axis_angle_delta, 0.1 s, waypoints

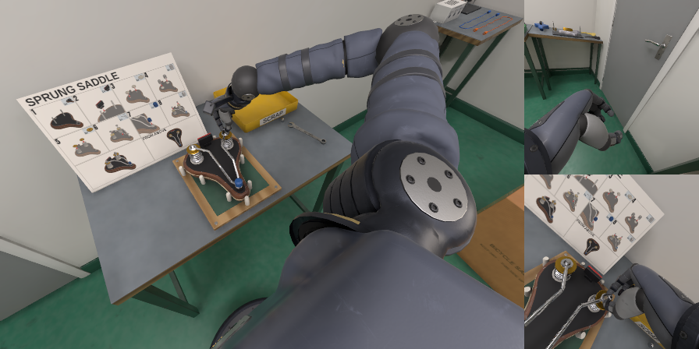R 534 -391 930, 0 0 -100, 100 -9 0, 2, tips 15 35 124, 16 58 126, 6 45 75, -10 40 67, -21 39 59. L 536 303 931, 68 -31 -67, -41 -91 0, 19, tips 15 -23 125, 15 -70 125, 7 -44 74, -10 -41 66, -21 -39 60. Base. Head -50 53. Camera 98 -56 1412, 38 -46 -80, -77 -64 0

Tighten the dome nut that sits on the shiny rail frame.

right position: 0.0 0.0 0.0; rotation: -0.61 0.78 -0.09 0.7; gripper: 0.5; thumb: 0.2 -0.4 0.0; index: -0.1 0.4 0.0; middle: 0.0 0.0 -0.1; ring: 0.0 0.0 0.0; little: 0.0 0.0 -0.1
left position: 0.0 0.0 0.0; rotation: 0.03 -0.12 -0.99 0.6; gripper: 1.9; thumb: 0.0 -0.1 0.0; index: -0.1 0.0 0.0; middle: 0.0 0.0 0.0; little: 0.0 0.0 0.0
base: 0.0 0.0 0.0
head: 0.1 0.0
